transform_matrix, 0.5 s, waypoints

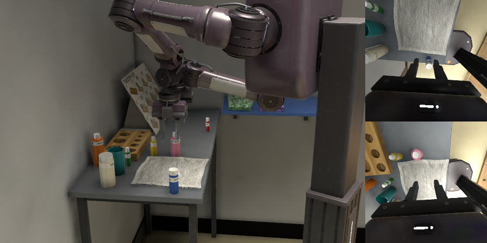R 515 -85 183, 0 0 -100, -88 -47 0, 40. L 432 72 183, 1 0 -100, -88 -47 0, 38. Base. Camera -411 1115 688, 57 -76 -32, -80 -60 -2
right matrix: 0.470 -0.882 0.002 0.515 -0.882 -0.470 -0.004 -0.085 0.004 0.000 -1.000 0.183; gripper: 0.040
left matrix: 0.473 -0.881 0.005 0.432 -0.881 -0.473 -0.002 0.072 0.005 -0.004 -1.000 0.183; gripper: 0.038
base: 0.000 0.000 0.000

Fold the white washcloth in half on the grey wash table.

right matrix: 0.468 -0.883 0.042 0.534 -0.879 -0.470 -0.078 -0.081 0.089 0.000 -0.996 0.051
left matrix: 0.471 -0.882 0.001 0.452 -0.882 -0.471 0.000 0.081 0.001 0.000 -1.000 0.051
